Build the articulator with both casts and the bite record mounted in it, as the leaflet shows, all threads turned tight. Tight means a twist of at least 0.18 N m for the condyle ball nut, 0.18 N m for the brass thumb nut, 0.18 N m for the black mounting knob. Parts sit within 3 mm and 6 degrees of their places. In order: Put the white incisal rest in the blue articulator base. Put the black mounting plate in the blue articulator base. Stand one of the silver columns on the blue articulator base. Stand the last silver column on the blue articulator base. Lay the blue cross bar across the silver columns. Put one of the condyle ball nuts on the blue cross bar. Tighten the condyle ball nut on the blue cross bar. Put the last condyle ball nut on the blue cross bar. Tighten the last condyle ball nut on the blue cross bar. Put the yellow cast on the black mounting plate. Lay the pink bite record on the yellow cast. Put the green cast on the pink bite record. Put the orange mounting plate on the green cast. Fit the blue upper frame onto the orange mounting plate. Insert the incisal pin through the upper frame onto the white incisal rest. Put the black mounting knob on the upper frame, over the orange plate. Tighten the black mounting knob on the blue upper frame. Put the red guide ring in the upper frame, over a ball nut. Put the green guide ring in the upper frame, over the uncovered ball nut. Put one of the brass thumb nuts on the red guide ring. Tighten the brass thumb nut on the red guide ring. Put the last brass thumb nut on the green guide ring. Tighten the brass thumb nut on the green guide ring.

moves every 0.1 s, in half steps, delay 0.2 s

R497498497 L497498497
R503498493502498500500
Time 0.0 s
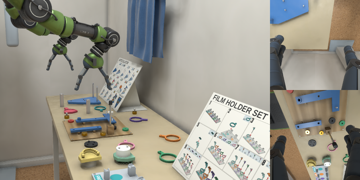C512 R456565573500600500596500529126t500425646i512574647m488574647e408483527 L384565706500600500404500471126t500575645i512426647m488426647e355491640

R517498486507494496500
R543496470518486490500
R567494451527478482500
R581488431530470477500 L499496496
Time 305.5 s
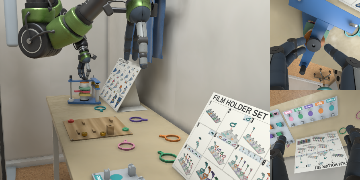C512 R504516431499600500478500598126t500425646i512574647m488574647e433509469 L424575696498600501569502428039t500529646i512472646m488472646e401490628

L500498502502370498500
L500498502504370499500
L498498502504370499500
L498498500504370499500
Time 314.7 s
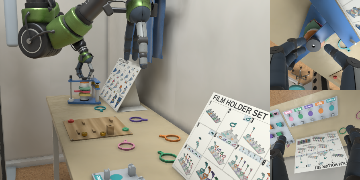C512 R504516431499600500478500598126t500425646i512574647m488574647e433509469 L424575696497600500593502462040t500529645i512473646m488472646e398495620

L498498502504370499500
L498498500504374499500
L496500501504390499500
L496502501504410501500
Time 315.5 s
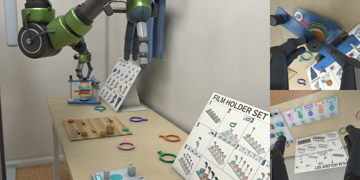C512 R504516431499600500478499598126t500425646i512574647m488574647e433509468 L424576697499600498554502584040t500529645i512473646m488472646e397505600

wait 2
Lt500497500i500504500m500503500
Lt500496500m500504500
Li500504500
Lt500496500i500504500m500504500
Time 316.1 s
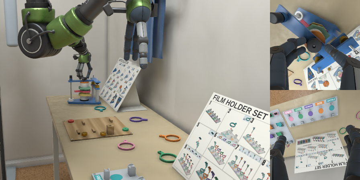C512 R504516431499600500478499598126t500425646i512574647m488574647e433509469 L424576697499600499551502586039t500529645i512473646m488473646e397505599

Lt500496500i500504500m500504500
L500498498t500496500i500504500
Lt500501500i500501500m500499500
Lt500491497i500507498m500507498
Lt500481493i500515495m500514496
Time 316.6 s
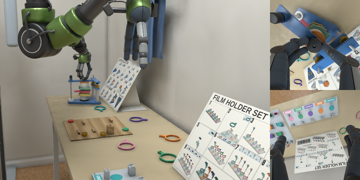C512 R504516431499600500478499598126t500425646i512574647m488574647e433509469 L424576697499600499551502586029t500523645i512478647m488477646e397505599

Lt500475489i500520492m500519493
L500498498500506500500
L500500498500540500500i500521492m500519493
L502504498500578500500
L502504498500610498500
L502504498500624498500
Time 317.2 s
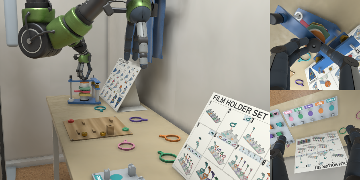C512 R504516431499600500478499598126t500425646i512574647m488574647e433509468 L424576697498600498557502582024t500520644i512479646m488479646e397505600

L502502498500630498500
L501502496500632498500
L501502496498632498500
L501502496498632498500
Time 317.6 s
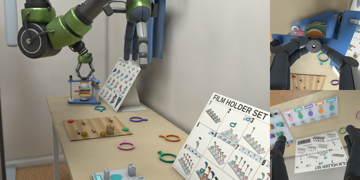C512 R504516430499600501478499598126t500425646i512574647m488574647e433509469 L424576696497600500597503524024t500520644i512479646m488479646e397501609

L499502496498632498500
L499502494498632498500
L499502494496632499500
L499502494496632501500
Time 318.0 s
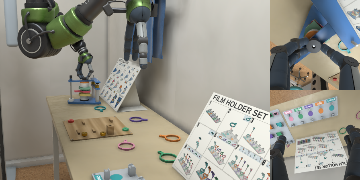C512 R504516431499600501478499598126t500425646i512574647m488574647e433509468 L424576696498600502584503446024t500520644i512479646m488479646e399494623

L497502497496632501500
L497502497498632500500
L497502497498632502500
L497502497498632502500
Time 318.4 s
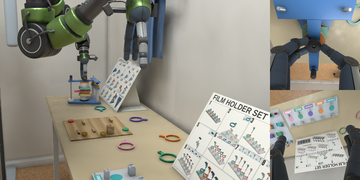C512 R504516431499600500478499598126t500425646i512574647m488574647e433509468 L423576696500600503519503402024t500520644i512479646m488479646e404484635

L497502497498632502500
L498502498500632502500
L498502498500632502500
L498502498500632502500
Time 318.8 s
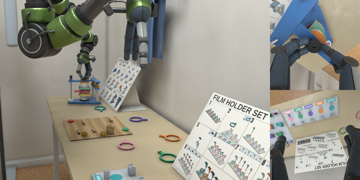C512 R504516431499600500478500598126t500425646i512574647m488574647e433509469 L423576696502600502442502419024t500520644i512479646m488480645e410483635

L498502500501634504500
L498502500503634503500
L498502500502632502500
L498502500502632502500
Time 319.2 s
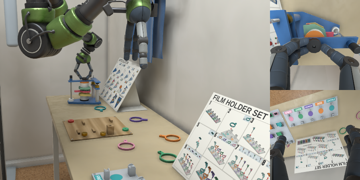C512 R504516431499600500478500598126t500425646i512574647m488574647e433509469 L423577696503600499401503486024t500520644i512479646m488480645e410492623

L500502500502632502500
L500502500502632502500
L500502500502628500500
L502502498504624499500
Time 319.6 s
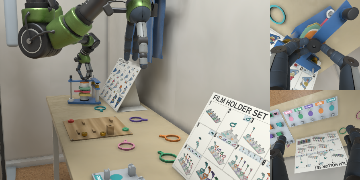C512 R504516431499600500478499598126t500425646i512574647m488574647e433509469 L423577697502600498422503563024t500520644i512479646m488480645e406500609

L500502498504596499500
L500502498504554499500
hold
L500502498502506500500
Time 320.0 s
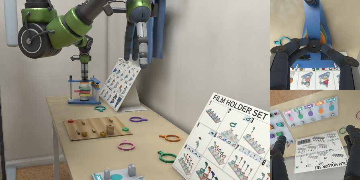C512 R504516431499600500478499598126t500425646i512574647m488574647e433509469 L424576697500600497485503599024t500520644i512479646m488480645e400504600

hold
hold
Lt500479492
Lt500490497i500510497m500509498
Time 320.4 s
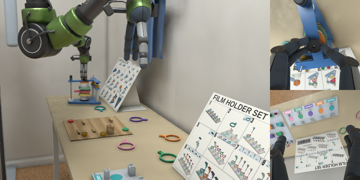C512 R504516431499600500478499598126t500425646i512574647m488574647e433509469 L424577697499600498495502600024t500520644i512479646m488480645e400505599

Lt500501500i500500501m500500501
Lt500501500i500498500m500498500
L498502498t500502500i500497500m500497500
Lt500503500i500496500m500496500
Li500497500m500497500
hold
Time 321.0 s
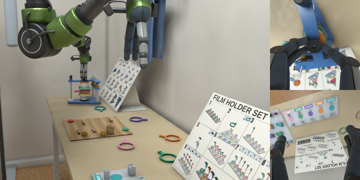C512 R504516431499600500478499598126t500425646i512574647m488574647e433509468 L424577697500600498495502600030t500523644i512476646m488477646e400505599

Lt500502500i500498500m500498500
L500494498500482498500t500503501i500498500m500498500
L498488500500454498500
L498488500500420500500t500502501m500498500
L496492501500392500500
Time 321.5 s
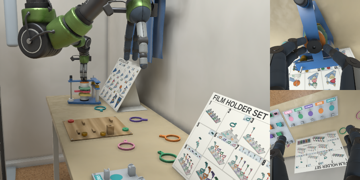C512 R504516431499600500478499598126t500425646i512574647m488574647e433509469 L423577697500600498492502600036t500527645i512473646m488474646e400505599

L496496499500374502500
L494496499500366502500
L495496497500364502500
L495496495500364502500
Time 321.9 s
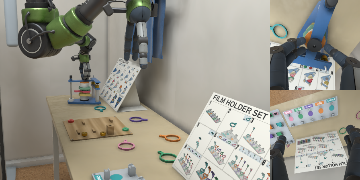C512 R504516431499600500478499598126t500425646i512574647m488574647e433509469 L423576697502600498438503578039t500529645i512472647m488472646e404502605

L497498495498364502500
L497498495498364500500
L498496492498362500500
L500496492498362500500
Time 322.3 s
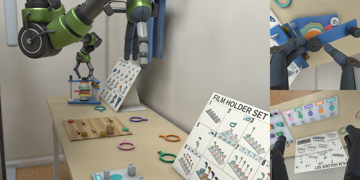C512 R504516431499600500478499598126t500425646i512574647m488574647e433509469 L423576696502600501400502505039t500529645i512472647m488472646e409496617

L500496492498364500500
L501496494498364498500
L503496493497364497500
L505496495497364497500
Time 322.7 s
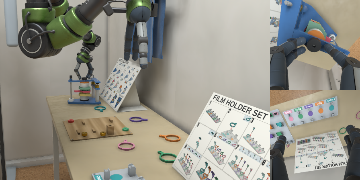C512 R504516431499600500478499598126t500425646i512574647m488574647e433509469 L423576696500600503430502429039t500529645i512472647m488472646e410486631

L505498495499362496500
L503498497500362498500
L504498499499362496500
L504496501501364496500
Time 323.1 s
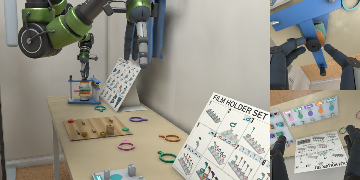C512 R504516431499600500478500598126t500425646i512574647m488574647e433509469 L424575696499600502507502400039t500529645i512472647m488472646e406484635

L502500500501376496500
L500502500501394496500
L498502500502426498500
L500502500502460498500
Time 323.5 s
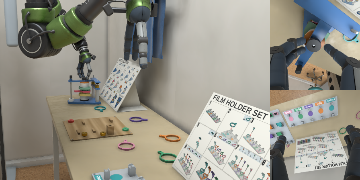C512 R504516431499600500478500598126t500425646i512574647m488574647e433509469 L424576696497600501578503437039t500529645i512472647m488472646e400492625

hold
L500500498
hold
Lt500499500i500501500
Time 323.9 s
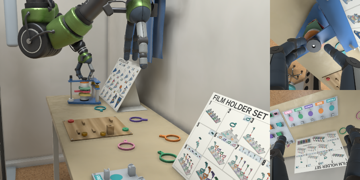C512 R504516431499600500478499598126t500425646i512574647m488574647e433509469 L424576696498600500594502466039t500529645i512472647m488472646e398496620

Lt500491500i500509500m500508500
Lt500497499i500502499m500501500
Lt500489497i500509498m500509499
Lt500495500i500501500m500504500
Lt500500501i500499501
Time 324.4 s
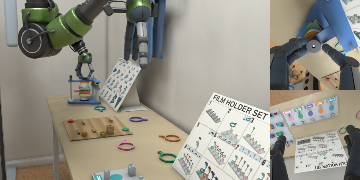C512 R504516431499600500478500598126t500425646i512574647m488574647e433509469 L424576696499600500594501467030t500523645i512476647m488476646e398496620

Lt500494499i500506499m500505499
Lt500485494i500514496m500512496
Lt500487494i500512496m500511496
L500500498500526500500t500486494i500512496m500512496
L499502496500566500500t500485494i500513496m500512496
L499502494500600500500
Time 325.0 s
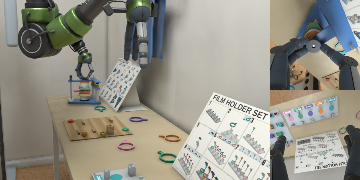C512 R504516431499600500478500598126t500425646i512574647m488574647e433509469 L424576696499600500594502466025t500520644i512478646m488478646e398496619

L499502494500616500500t500483493i500515495m500514496
L499502494498620500500t500481492i500517494m500516495
L497502495498620500500t500478490i500519493m500518494
L497500495498620500500
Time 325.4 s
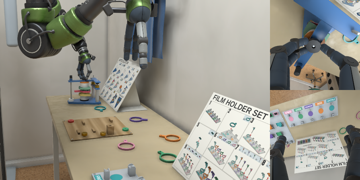C512 R504516431499600500478499598126t500425646i512574647m488574647e433509469 L424577696499600502566503425025t500520644i512478646m488478646e400490628

L495500495498622500500
L495500495498622500500
L495500497498622502500
L495500497498622502500
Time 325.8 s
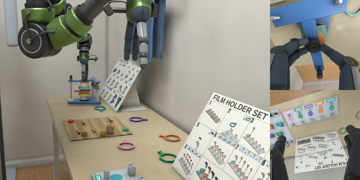C512 R504516431499600500478499598126t500425646i512574647m488574647e433509468 L423577696500600503498503400024t500519644i512478646m488478646e406483636

L495500497498622502500
L496500499498622502500
L498500498500622502500
L498500500500612502500
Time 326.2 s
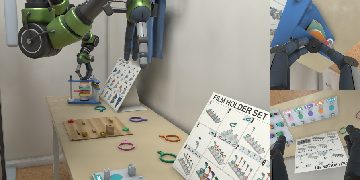C512 R504516431499600500478500598126t500425646i512574647m488574647e433509469 L423577696502600502430503428024t500519644i512478646m488478646e410485632

L498500498500596502500
L498500498500584502500
L500500498502578502500
L500500498502576502500
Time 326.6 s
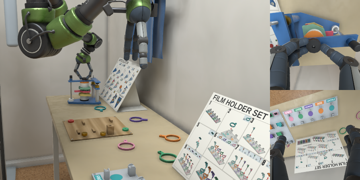C512 R504516431499600500478500598126t500425646i512574647m488574647e433509469 L423577696502600500401502489024t500519644i512478646m488478646e410493622

L500500498502576502500
L500500500500576500500
L500500500500576500500
L500500500502574500500
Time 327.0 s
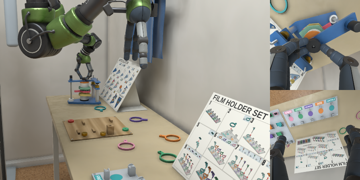C512 R504516431499600500478500598126t500425646i512574647m488574647e433509469 L423577697502600499407502535024t500519644i512478646m488478646e408498613

L500500498502574500500
L500500498502576500500
L500500498502576500500
L500500498502560500500
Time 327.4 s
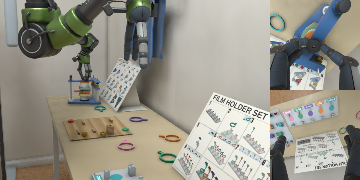C512 R504516431499600500478499598126t500425646i512574647m488574647e433509469 L423577697501600498432502573024t500519644i512478646m488479646e404502606

L500500498502534500500
hold
hold
hold
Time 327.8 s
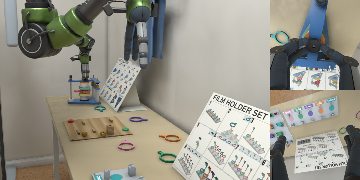C512 R504516431499600500478499598126t500425646i512574647m488574647e433509469 L423577697501600498463502593024t500520644i512478646m488479646e402504602

Lt500485494i500514495m500512496
Lt500496499i500504499m500504499
Lt500501500i500499500m500499500
Lt500502500i500498500m500498500
Lt500502500i500497500m500496500
Lt500502500i500497500
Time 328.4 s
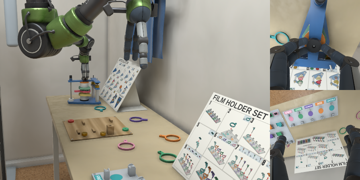C512 R504516431499600500478499598126t500425646i512574647m488574647e433509468 L423577697501600498464502593028t500522644i512477646m488478646e402504601

Lt500502500
hold
Lt500503500i500499500m500498500
Lt500503501
Lt500503501i500499500
Lt500503501m500499501
hold
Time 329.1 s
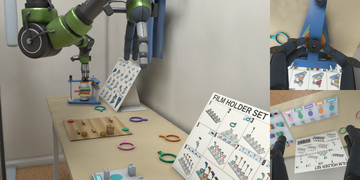C512 R504516431499600500478499598126t500425646i512574647m488574647e433509469 L423577697501600498465502594037t500527645i512473646m488473646e401504601

hold
L498488498
L499476496
L499468496
L499468496
L498476498
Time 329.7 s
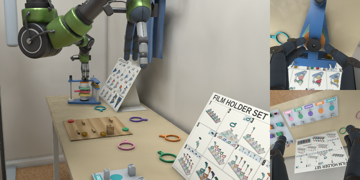C512 R504516431499600500478499598126t500425646i512574647m488574647e433509469 L423575697501600499465502594039t500529645i512473646m488472647e401504601

hold
hold
hold
L498516500500482500500
